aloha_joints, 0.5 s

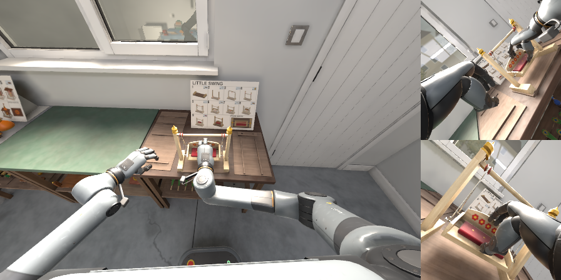R joints 31 27 -76 94 -46 -76 103, 559 15 864, 68 -3 -73, 73 -4 68, 57, tips 17 10 124, 27 84 125, 6 84 124, -13 40 67. L joints -27 56 -11 132 35 -12 -2, 476 237 902, 55 -21 -81, -64 52 -57, 26, tips 17 -26 123, 25 -68 125, 6 -68 125, -14 -68 121. Torso joints 664. Base. Camera 129 -3 1417, 67 -3 -74, -4 -100 0
[-0.470, 0.972, -0.197, 2.303, 0.613, -0.205, -0.035, 0.27, 0.017, -0.026, 0.123, 0.025, -0.068, 0.125, 0.006, -0.068, 0.125, -0.014, -0.068, 0.121, 0.548, 0.465, -1.333, 1.633, -0.807, -1.326, 1.793, 0.60, 0.017, 0.010, 0.124, 0.027, 0.084, 0.125, 0.006, 0.084, 0.124, -0.013, 0.040, 0.067, 0.664, 0.000, 0.000, 0.000]

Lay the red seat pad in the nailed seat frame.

[-0.469, 0.972, -0.197, 2.303, 0.613, -0.204, -0.035, 0.28, 0.017, -0.025, 0.124, 0.026, -0.069, 0.125, 0.006, -0.068, 0.124, -0.015, -0.068, 0.121, 0.532, 0.478, -1.317, 1.736, -0.686, -1.361, 1.694, 0.61, 0.017, 0.009, 0.124, 0.027, 0.085, 0.125, 0.006, 0.084, 0.124, -0.013, 0.040, 0.066, 0.664, 0.000, 0.000, 0.000]
